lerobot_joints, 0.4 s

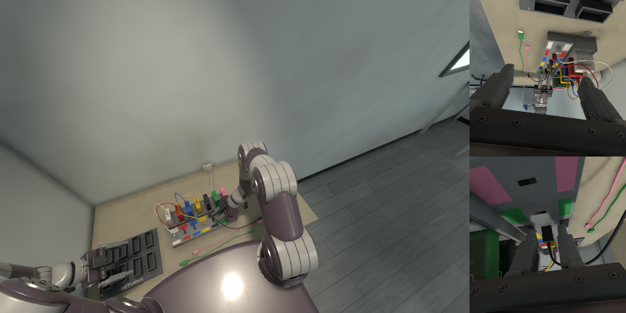R joints 9 56 45 79 -99 -44 -2, 369 -82 55, 0 70 -72, -100 -1 -1, 30. L joints 50 30 42 100 -133 -48 -2, 298 281 192, 15 -67 -73, 99 8 13, 94. Torso joints 846. Base. Camera 14 -29 913, 61 -26 -75, -39 -92 0
{"right_j1.pos": 9.2, "right_j2.pos": 56.3, "right_j3.pos": 45.0, "right_j4.pos": 79.4, "right_j5.pos": -98.5, "right_j6.pos": -44.3, "right_j7.pos": -1.9, "right_grip.pos": 32, "left_j1.pos": 49.9, "left_j2.pos": 29.5, "left_j3.pos": 41.8, "left_j4.pos": 100.3, "left_j5.pos": -133.0, "left_j6.pos": -48.4, "left_j7.pos": -2.4, "left_grip.pos": 100, "t1.pos": 846.0, "forward.pos": 0.0, "left.pos": 0.0, "turn_left.pos": 0.0}

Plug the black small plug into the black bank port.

{"right_j1.pos": 11.0, "right_j2.pos": 43.9, "right_j3.pos": 46.3, "right_j4.pos": 91.7, "right_j5.pos": -102.9, "right_j6.pos": -30.9, "right_j7.pos": -0.5, "right_grip.pos": 39, "left_j1.pos": 50.0, "left_j2.pos": 29.6, "left_j3.pos": 41.8, "left_j4.pos": 100.2, "left_j5.pos": -133.0, "left_j6.pos": -48.5, "left_j7.pos": -2.4, "left_grip.pos": 100, "t1.pos": 846.0, "forward.pos": 0.1, "left.pos": 0.1, "turn_left.pos": 0.0}
